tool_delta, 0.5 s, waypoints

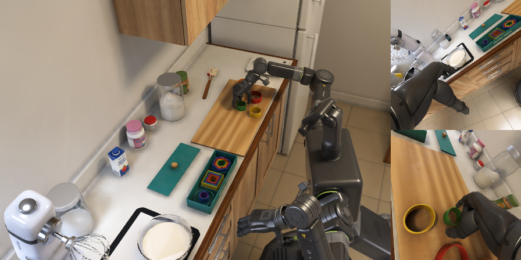R 154 1293 1541, 0 100 0, -94 0 -34, 43, tips 15 7 125, 15 86 126, 7 44 74, -10 40 66, -21 39 60. L 134 1047 641, 0 100 0, 90 0 -43, 96, tips 15 12 123, 21 -106 124, 4 -106 125, -13 -107 122, -28 -104 102. Base. Camera 1331, -4 69 73, 100 6 0

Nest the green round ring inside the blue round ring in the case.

R500500500499499499482t500513500i501489500m500500499r500501499l500500500 L499500500500500499500 B500500500
